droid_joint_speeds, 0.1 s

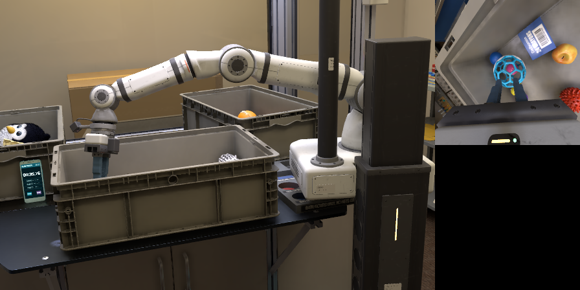R joints -95 69 39 21 66 13, -78 771 155, -34 10 -93, 90 -25 -36, 25. Torso joints 561. Base. Camera -1403 472 626, 96 -2 -28, -3 -100 -5

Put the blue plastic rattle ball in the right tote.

[-0.02, 0.03, 0.20, 0.03, -0.21, -0.07, 0.78, -0.001, 0.000, 0.000, 0.00]
